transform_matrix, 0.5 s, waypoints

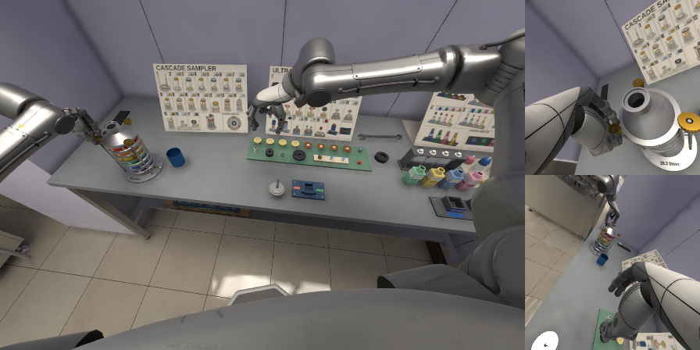R 600 -100 1072, 0 0 -100, 51 86 0, 57, tips 13 14 134, 25 88 136, 7 88 135, -11 44 71. L 721 485 1005, -1 0 -100, -99 -16 1, 14, tips 16 -34 134, 25 -65 135, 5 -64 135, -11 -46 60. Base. Camera 128 -11 1483, 58 -9 -81, -16 -99 0
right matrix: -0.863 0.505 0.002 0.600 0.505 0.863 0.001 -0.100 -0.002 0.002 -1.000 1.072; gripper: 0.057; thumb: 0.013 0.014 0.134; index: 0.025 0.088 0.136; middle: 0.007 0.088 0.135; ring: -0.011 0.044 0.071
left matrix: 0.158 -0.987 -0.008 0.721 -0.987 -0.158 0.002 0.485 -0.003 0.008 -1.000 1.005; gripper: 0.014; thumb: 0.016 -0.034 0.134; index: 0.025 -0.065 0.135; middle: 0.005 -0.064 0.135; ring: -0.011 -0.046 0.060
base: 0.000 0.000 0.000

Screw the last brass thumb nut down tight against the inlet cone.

right matrix: -0.863 0.506 -0.001 0.601 0.506 0.863 -0.002 -0.100 0.000 -0.003 -1.000 1.072; gripper: 0.058; thumb: 0.012 0.014 0.134; middle: 0.007 0.087 0.135
left matrix: -0.608 -0.794 0.000 0.722 -0.794 0.608 -0.001 0.488 0.001 -0.001 -1.000 1.005; gripper: 0.000; thumb: 0.018 -0.070 0.118; index: 0.023 -0.047 0.128; middle: 0.005 -0.049 0.127
